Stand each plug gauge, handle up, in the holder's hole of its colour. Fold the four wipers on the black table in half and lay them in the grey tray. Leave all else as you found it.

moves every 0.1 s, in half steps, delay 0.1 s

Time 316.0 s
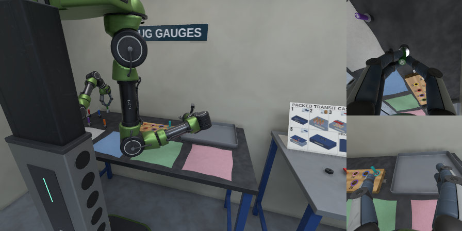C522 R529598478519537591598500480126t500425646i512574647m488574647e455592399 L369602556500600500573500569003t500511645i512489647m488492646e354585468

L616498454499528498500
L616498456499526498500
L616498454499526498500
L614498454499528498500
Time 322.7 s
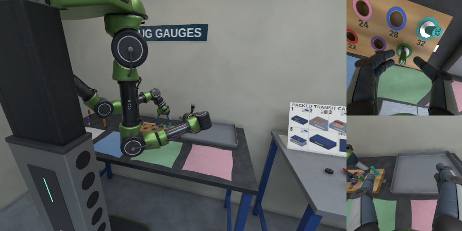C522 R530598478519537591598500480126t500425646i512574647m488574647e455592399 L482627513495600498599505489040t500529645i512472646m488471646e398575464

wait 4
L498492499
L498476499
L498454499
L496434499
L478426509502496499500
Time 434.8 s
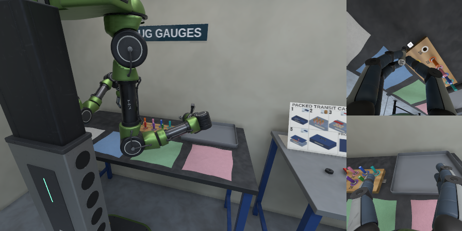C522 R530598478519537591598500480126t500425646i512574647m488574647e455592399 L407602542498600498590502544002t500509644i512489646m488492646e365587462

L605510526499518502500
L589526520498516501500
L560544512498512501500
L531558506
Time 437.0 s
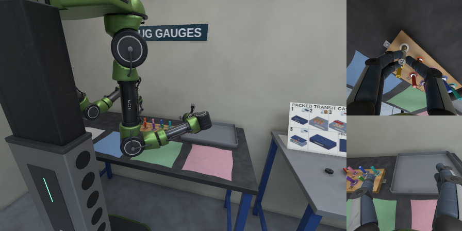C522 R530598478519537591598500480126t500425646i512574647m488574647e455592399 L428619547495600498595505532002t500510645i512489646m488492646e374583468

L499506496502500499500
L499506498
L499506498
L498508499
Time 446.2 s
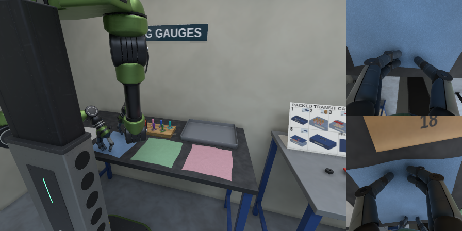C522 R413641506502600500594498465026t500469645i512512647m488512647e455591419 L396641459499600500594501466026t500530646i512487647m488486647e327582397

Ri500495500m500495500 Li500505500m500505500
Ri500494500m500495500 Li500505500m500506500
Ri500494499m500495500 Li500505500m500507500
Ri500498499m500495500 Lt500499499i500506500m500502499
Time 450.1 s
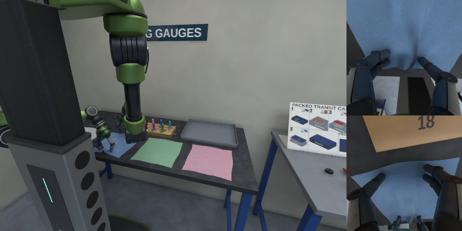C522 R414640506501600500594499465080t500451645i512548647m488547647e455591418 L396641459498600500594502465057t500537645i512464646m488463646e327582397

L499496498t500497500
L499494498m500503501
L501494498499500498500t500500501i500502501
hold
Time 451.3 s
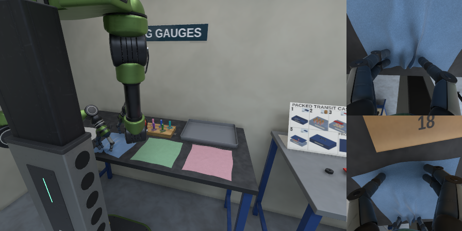C522 R414640506501600500594499465080t500451645i512548647m488547647e455591418 L396640459499600500594501465066t500543646i512459647m488459647e327582396

L500498500
L500500500
R499502490 L499502498
R498504486 L501506498
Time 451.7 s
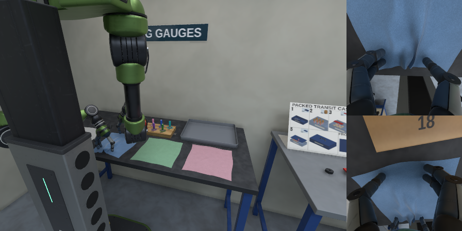C522 R414640506501600500594499465080t500451645i512548647m488547647e455591418 L396640459499600500594501465079t500549645i512453647m488453647e327582396

R497506488 L501508498
R498506494 L501508498
hold
R499502498
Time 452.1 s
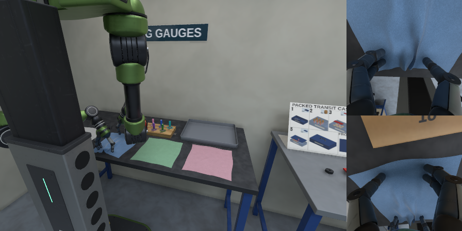C522 R413641505501600500594499465080t500451645i512548647m488548647e455591417 L396641459499600500594501465079t500549645i512452647m488452647e327582397

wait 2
Rt500506500i500494500m500494500 Lt500506500i500494500m500494500
Rt500513500i500488500m500488500 Lt500517500i500483499m500486500
Ri500488500 Lt500528499i500472498m500478500
Rt500512500i500488500m500488500 Lt500530497i500469496m500480500
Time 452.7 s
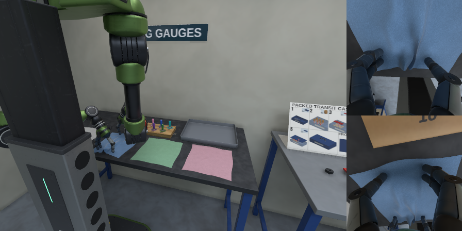C522 R413641505501600500594499465069t500457645i512543647m488544647e455591417 L396641459499600500594501465096t500557646i512444647m488444647e327582397

Rt500512500i500488500m500488500 Li500484499
Rt500505500i500490500m500488500 Lt500512496i500497501m500494500
Rt500505500i500495500 Lt500499500i500505502m500497500
Rt500505500i500496500m500494500 Lt500494503
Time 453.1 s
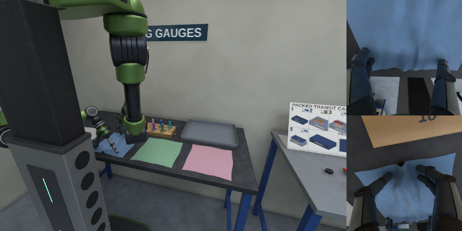C522 R413641505501600500594499465050t500466645i512531647m488535647e455591417 L396641459499600500594501465126t500583642i512422645m488427647e327582397

Rt500508499i500495499m500495499 Lt500493503
Rt500517496i500487497m500487497 Lt500495502
Rt500524492i500481495m500480495 Lt500496501
Rt500519494 Lt500496501
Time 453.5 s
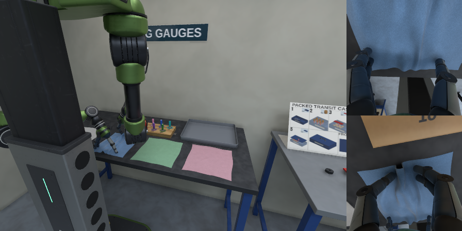C522 R413641505501600499594499465032t500477644i512524645m488529646e455591417 L396641459499600500594501465126t500577645i512426646m488426647e327582397

Rt500508498i500491499m500490499 Lt500496501
Rt500499502i500498501m500497501
Rt500495504i500502502m500501502 Lt500497501
Rt500495504i500503502m500502502
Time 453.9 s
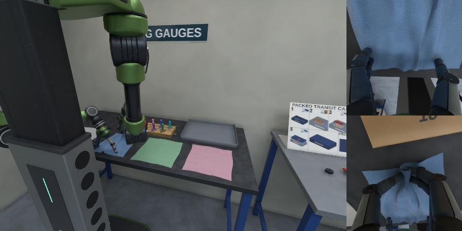C522 R413642505501600500594499465008t500489641i512512643m488516644e455591417 L396641459499600500594501465126t500575645i512426646m488426647e327582396

Rt500496503i500503502m500503502
Rt500497502
L499498498
Rt500497501i500501501 L499492498
L500484500t500498501
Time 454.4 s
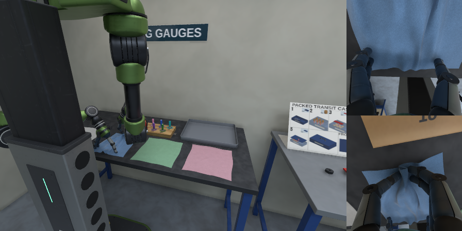C522 R413641505501600500594499465014t500485644i512515645m488518646e455591417 L396641459499600500594501466126t500575645i512426646m488426647e327582396

Rt500497501 L500482500t500500501
L500484500t500501500
hold
Ri500502501 Lt500501499
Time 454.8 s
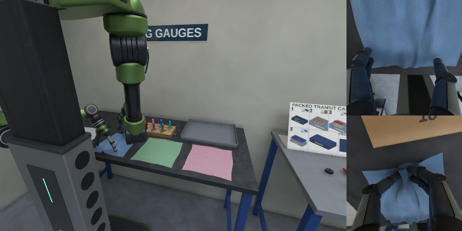C522 R413641505501600500594499465015t500485644i512515646m488518646e455591417 L396638459499600500594501465126t500574646i512426646m488426647e327582396

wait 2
L506498498t500494500i500507500m500506500
L510498497502498499500t500488500i500513500m500512500
L513500496502496499500t500488500i500512500
Rm500501501 L515500496500494500500t500489500i500512500m500510500
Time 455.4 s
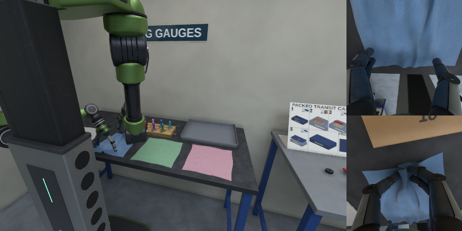C522 R413641505501600500594499465015t500484644i512515646m488519646e455591417 L396638459499600500594501466120t500569646i512433647m488432647e327582397

L515500496500494500500t500489500i500512500m500510500
L515500496500494500500t500488500i500512500m500511500
R501502498 L515500496500494500500t500490500i500505500m500510500
Rt500498501 L513500496500494500500t500496500i500505500m500503500
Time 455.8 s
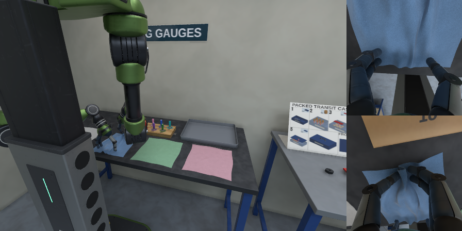C522 R413641505501600500594499465016t500484644i512515646m488518646e455591417 L399638458499600500595501469092t500555646i512447647m488444647e325582399

L512500497t500497500m500504500
L508500498t500498500m500501500
L506502498500498500500t500492500i500506500m500505500
Ri500501500 L503504497t500499500i500501500m500500499
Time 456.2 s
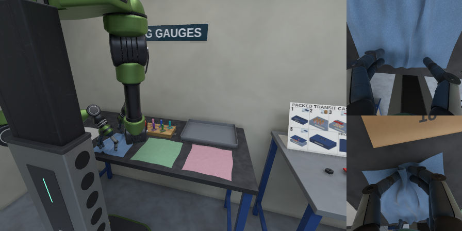C522 R413641505501600500594499465016t500484644i512515646m488518646e455591417 L401638458499600500596501472082t500550646i512452647m488450647e324582401

L501508498t500501500i500499500m500502500
L499510498
Ri500501501 L499510498
L499508498
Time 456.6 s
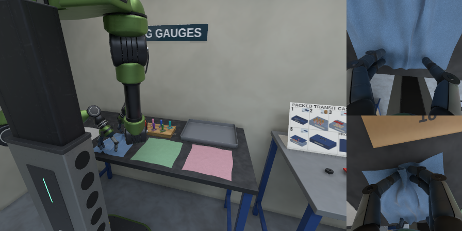C522 R413641505501600500594499465016t500484644i512515646m488518646e455591417 L401640458499600500596501472079t500548646i512453647m488452647e324582401

L501506498
L501506498
hold
L500502500
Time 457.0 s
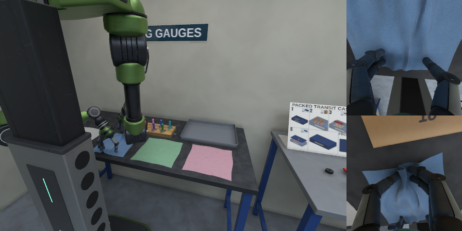C522 R413641505501600500594499465016t500484644i512515646m488518646e455591417 L401641457499600500596501472080t500549646i512452647m488452647e324582401

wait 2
Rt500500501i500499500m500499500 Lt500496500i500504500m500503500
Rt500506498i500495498m500495498 Lt500489500i500512500m500511500
Rt500513495i500490496m500490496 Lt500488500
Rt500517492i500486495m500487495 Lt500488500i500512500m500512500
Rt500513495i500490497m500490497 Lt500488500i500512500m500512500
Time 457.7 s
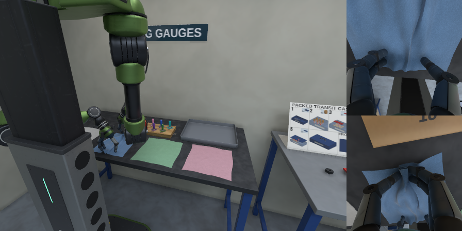C522 R413641505501600500594499465007t500488643i512511645m488514645e455591417 L401641458499600500596501472067t500542646i512460647m488457647e324582401

Rt500506498i500494498m500495499 Lt500488500i500512500m500512500
Rt500504500i500495499m500497500 Lt500488500i500512500m500512500
Rt500502500i500496499m500498500 Lt500487500i500512500m500512500
Rt500500501i500498500m500500501 Lt500487500i500513500m500513500
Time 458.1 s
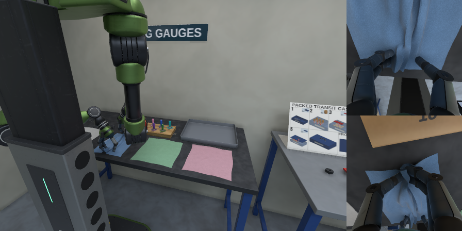C522 R413641505501600500594499465000t500494642i512509644m488510644e455591417 L401641458499600500596501472045t500531646i512472647m488465647e324582401

Rt500498501i500499500 Lt500487499i500511499m500513499
Rt500497502m500501501 Lt500493499i500506500m500501499
Rt500497502i500500501m500502501 Lt500495498i500504499m500506498
Rt500497502i500501501 Lt500488495i500511496m500513496
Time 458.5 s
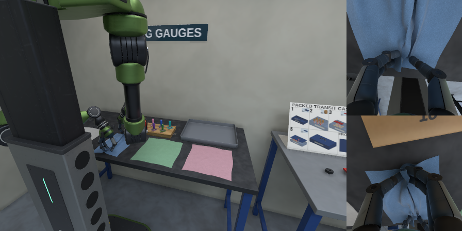C522 R413641505501600500594499465000t500492643i512509645m488511645e455591417 L401641458498600500596502472022t500517645i512483647m488472647e324582401

L501502498t500480491i500518493m500520495
Lt500479490i500519492m500519494
Li500513495m500513496
Rt500497501 Lt500490496i500511496m500508498
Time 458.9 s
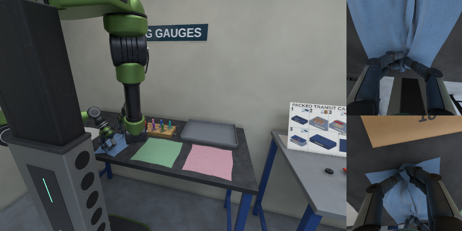C522 R413641505501600500594499465002t500491644i512508645m488512646e455591417 L401641458499600500596501472000t500505640i512492644m488486644e324582401

Rm500502501 Lt500494498i500509497m500504499
Ri500502501 Lt500496499i500507498m500502500
Lt500497500i500506499m500501500
Lt500499501i500504500m500500501
Lt500501501i500503500m500498501
Lt500501501i500502500
Lt500502501i500501500m500498501
Lt500502502m500498501
Lt500502502i500500501m500498501
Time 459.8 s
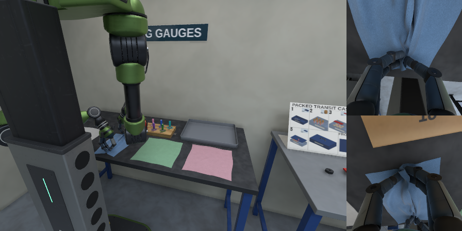C522 R413641505501600500594499465003t500491644i512508646m488512646e455591417 L401641458499600500596501472002t500507643i512492646m488484645e324582401

hold
hold
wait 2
Rt500490503i500510503m500509502 Lt500510503i500490503m500492502
Rt500472504i500527504m500526503 Lt500533505i500467505m500472504
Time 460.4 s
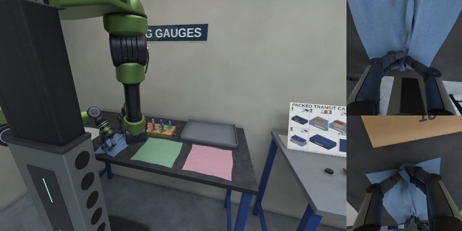C522 R413641505501600500594499465003t500490644i512509646m488512646e455591417 L401641458499600500596501472004t500509645i512493646m488483646e324582401

Rt500457502i500540502m500532502 Lt500552501i500448501m500464502
Rt500461501i500537501m500537500 Lt500550500i500451500m500458499
Rt500462496i500536497m500533496 Lt500547493i500457495m500464494
Rt500471495i500531495m500526495 Lt500534491i500464491m500482496
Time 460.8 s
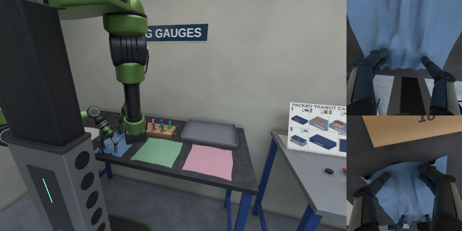C522 R413641505501600500594499465070t500455647i512540648m488545648e455591417 L401640457499600500596501472088t500554648i512454650m488445649e324582401

Rt500479495i500528494m500510498 Lt500513496i500469490m500495498
Rt500498500i500521495m500499501 Lt500497501i500489496
Rt500508502i500499500m500494502 Lt500490504i500506502m500503501
Rt500517504i500484504m500490502 Li500512505m500502501
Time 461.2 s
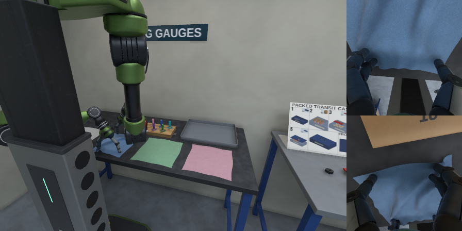C522 R413642505501600500594499465113t500434643i512568643m488560646e455591417 L401641458499600500596501472126t500572643i512423642m488434646e324583401

Rt500522502i500475504m500485501 Li500511504
Rt500524501i500476502m500482501 Lt500497501
Rt500518500m500487500
Ri500489499m500491499 Lt500497500
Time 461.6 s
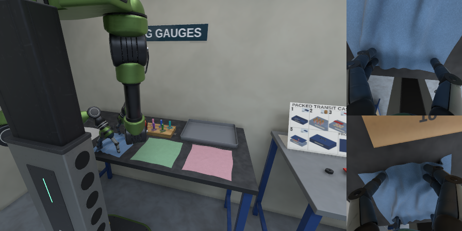C522 R413641505501600500594499465074t500454646i512545647m488546647e455591417 L401641458499600500596501472114t500567645i512435646m488436647e324582401

Rt500507499i500492499m500492499
hold
Ri500496500m500496500
Rm500497500
hold
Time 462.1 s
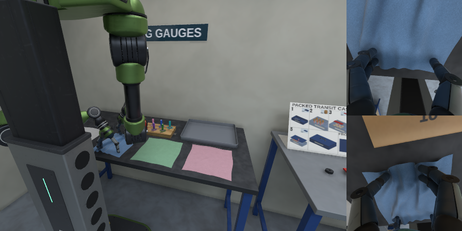C522 R413641505501600500594499465059t500461645i512536646m488538646e455591417 L401641458499600500596501472112t500565645i512436646m488436647e324582401

Rt500502500m500498500 Lt500499501
R501496498 L499492498
R501484498m500499500 L499482498t500500501
R501472498 L499470498
R499464498 L501464498t500501500
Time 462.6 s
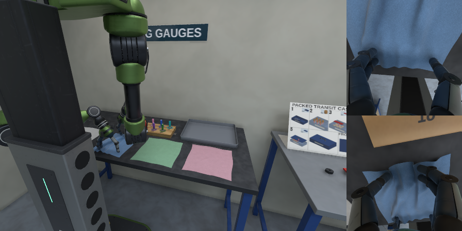C522 R413640505501600500594499465057t500462645i512535646m488537646e455591417 L401639458499600500596501472111t500564646i512436646m488436647e324582401

R499470498t500496500i500506500m500504500 L501470498t500501499
Rt500487500i500515500m500512500
Rt500482500i500520500m500518500
Ri500516500 L502498499
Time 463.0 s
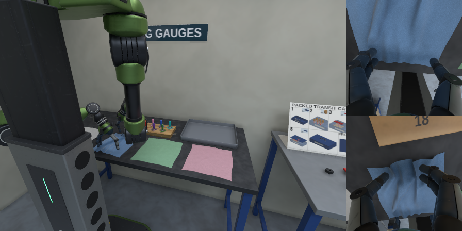C522 R413635505501600500594499465070t500455645i512543646m488543647e455591417 L401635457499600500596501472112t500565645i512436646m488436647e324582401

Rt500492500i500509500
R501498498
Rt500502500i500499500m500499500 Lt500498500i500501500m500501500
Rt500511500i500490500m500490500 Lt500490500i500510500m500509500
R503498497t500513500i500488500m500488500 L503500497t500487500i500512500m500512500
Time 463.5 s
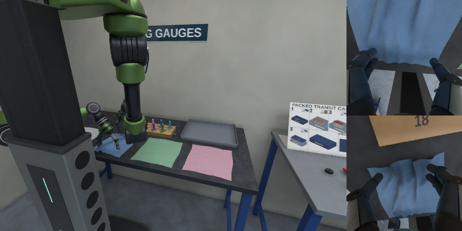C522 R413635505501600500594499465093t500445645i512555646m488555646e455591417 L401635458499600500596501472112t500565645i512436646m488436647e324582401

R507498496t500513500i500488500m500488500 L505500496t500488500i500512500m500512500
R509498495t500512500i500488500m500488500 L509500495t500488500i500512500m500512500
R513500494500498500500t500512500i500488500m500488500 L511498495t500487500i500512500m500512500
R515500494t500512500i500488500m500488500 L515498494t500488500i500512500m500512500
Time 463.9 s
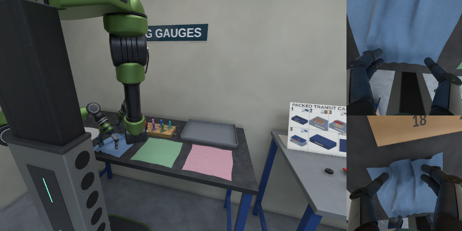C522 R414635504501600500594499465065t500459645i512541646m488542646e455591417 L402635457499600500596501472085t500551645i512449646m488449647e324583402

R519498493499498498500t500512500i500488500m500488500 L517498495t500488500i500512500m500512500
R522498491499498498500t500512500i500488500m500488500 L521500494t500488500i500512500m500512500
R524498489t500512500i500488500m500488500 L523498493t500488500i500512500m500512500
R526498488500498500500t500512500i500488500m500488500 L524498491t500488500i500512500m500512500
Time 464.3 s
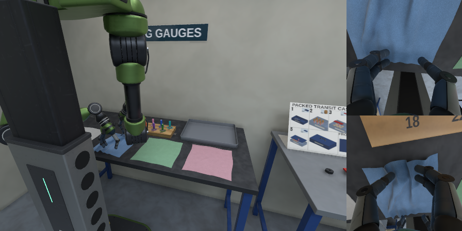C522 R417635504502600499594498466037t500474645i512528647m488528647e456591416 L405635457499600500596501472056t500536645i512463646m488463647e324584405

R530498487500496500500t500510500i500488500m500488500 L526498490501500502500t500488500i500512500m500512500
R530498487t500504499i500497499m500497499 L528498490t500488500i500512500m500512500
R530498487499496498500t500511496i500491497m500491497 L529498492t500488500i500512500m500512500
R530498489t500502499i500498499m500498499 L529498492t500495500i500511500m500511500
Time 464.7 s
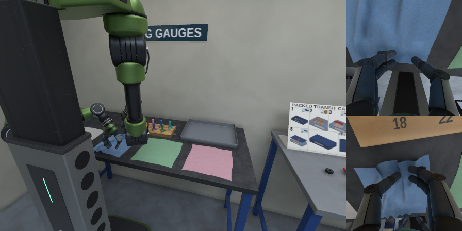C522 R422635502502600499595498468013t500485645i512515647m488515647e457592413 L409635455498600500596502472029t500522645i512477647m488477647e324585410

R530500487t500509497i500492498m500492498 L527500492t500495500i500505500m500506500
R530500487500496500500t500497503i500500502m500500502 L527498492t500499500m500502500
R530498487t500502500i500498500m500498500 L526498490t500494498i500503498m500503498
R530498489499496498500t500508497i500493498m500493498 L528498490t500499500i500501500m500501500
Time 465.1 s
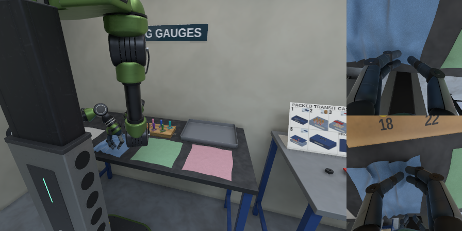C522 R427635500502600499595498470001t500492643i512510645m488510645e458592411 L414635454497600500596503472012t500515646i512485647m488486647e326586414

R528500488t500497501i500501501m500501501 L527502492t500495498i500504499m500504499
R524504489499498498500 L523506493502500501500t500492497i500507498m500507498
R518508491 L515510494t500489496i500509497m500509497
R513512494500498500500 L511512495t500501501i500499500m500500501
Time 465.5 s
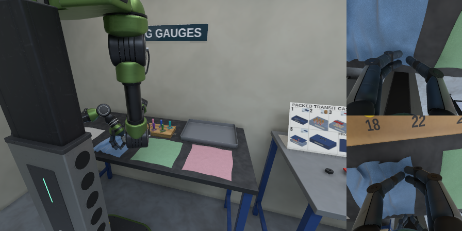C522 R432635498503600499596497471002t500491644i512510646m488510646e459592409 L419635453497600500596503472004t500510644i512489646m488489646e328588418

R507514496 L505512496t500507503i500496502m500496502
R503512497 L503512497
R501510498 L499510498
R499508498 L499508498
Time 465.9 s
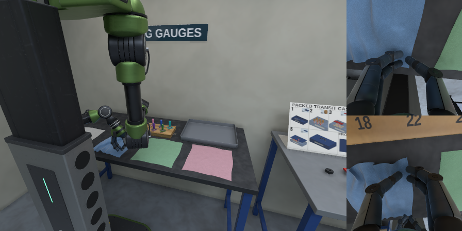C522 R434637497503600499596497472007t500487645i512512647m488512647e459592408 L421637453497600501596503472005t500512645i512489646m488490646e329588419

Lm500499500
R499502498
hold
hold
L499500498
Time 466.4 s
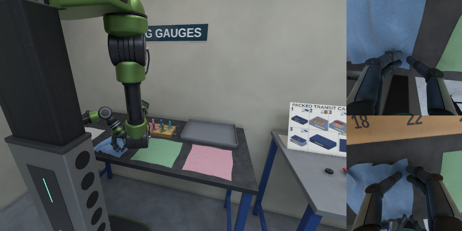C522 R434639497503600499596497472007t500487645i512512647m488512647e459592408 L421638453497600501596503472008t500513645i512488646m488488646e328588419

R494504500 L496506499
R490510501 L492514500
R490514501 L492516500
R496512499 L496514499
hold
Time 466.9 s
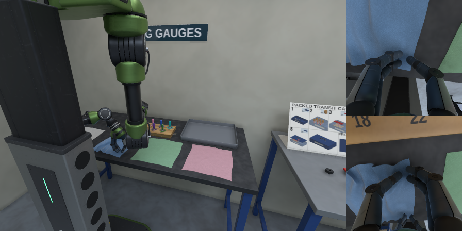C522 R433640498503600499596497472007t500487645i512512647m488512647e459592408 L420640453497600501596503472008t500513645i512488646m488488646e328588418

R502504499 L501504498
R504504499 L501504498
R508504498 L505504496
R513504496t500499501 L509502495t500501501
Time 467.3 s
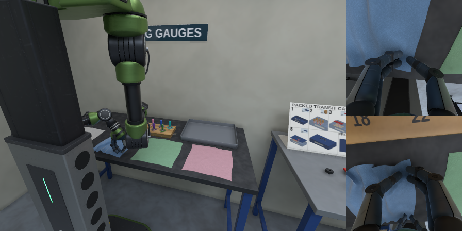C522 R433641498503600499596497472007t500487645i512512647m488512647e459592408 L420641453497600501596503473007t500512645i512488646m488488646e328588418

R519504494 L513502494
R527504492 L519502493t500503502
R531504491t500502499 L524502491t500504502
R535506490t500504499 L526502490t500505502
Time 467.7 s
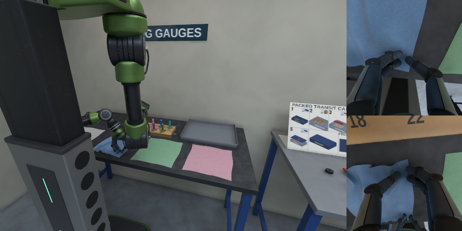C522 R435641497502600499596498472011t500483647i512512647m488512647e460592407 L422641452497600501596503473005t500510644i512488646m488487647e329588420

R535506490 L528502490t500506502
R535506490t500504499 L528502490t500507502
R534506488t500505498 L526502490
R534506488t500506498 L526502490t500508502m500501500
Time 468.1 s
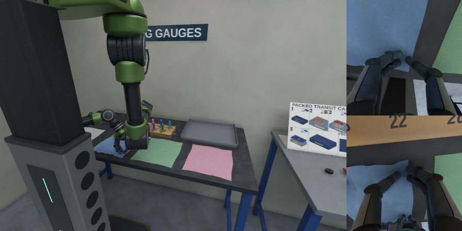C522 R440641496502600499596498472011t500484646i512512647m488512647e460592406 L426641451497600501596503472005t500510645i512488646m488487647e331589422

R535504490 L526502490t500508503m500501500
R531504491t500505499 L524502491t500508503
R527504492 L521502492t500508503
R521502492i500501500 L517502493
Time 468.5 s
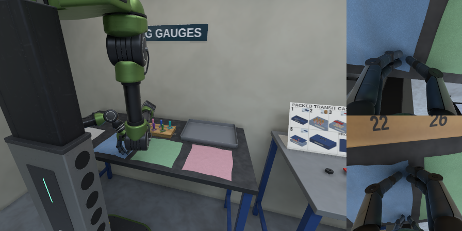C522 R445641495502600499596498472006t500488645i512511647m488511646e460592405 L430641450497600501596503473006t500512645i512488646m488488647e334590424

R517502493 L513504494t500508503
Ri500502500m500502500
Rt500501500 Lt500508503
Lt500509503
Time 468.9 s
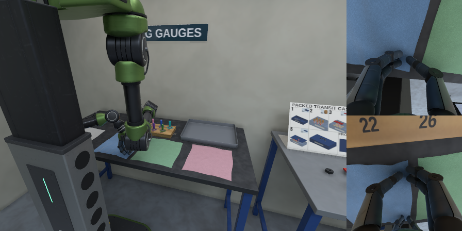C522 R448641494503600499596497472005t500489645i512511646m488511646e460592404 L432641449497600501596503473007t500512645i512488646m488488647e335590425

Rt500499500
Ri500500501
Rm500500501 L503502497t500510503
R501494498 L501494498
R501486498t500499501 L501486498
R501486498
